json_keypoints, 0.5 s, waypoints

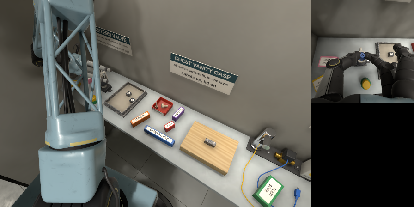R 616 469 164, 66 -21 -72, -25 -97 5, 6, tips 0 -15 174, 30 95 176, 0 13 177, -30 106 172. Camera 102 -169 745, 55 29 -78, 41 -91 -5
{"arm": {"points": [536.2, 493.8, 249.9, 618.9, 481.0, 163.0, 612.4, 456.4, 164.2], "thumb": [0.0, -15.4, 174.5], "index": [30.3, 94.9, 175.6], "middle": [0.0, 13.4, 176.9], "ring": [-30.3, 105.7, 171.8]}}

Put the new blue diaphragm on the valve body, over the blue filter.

{"arm": {"points": [536.4, 494.1, 249.8, 619.4, 483.2, 162.6, 612.0, 454.7, 164.1], "thumb": [0.0, -18.0, 174.8], "index": [30.3, 95.9, 175.0], "middle": [0.0, 15.6, 177.3], "ring": [-30.3, 106.7, 171.8]}}
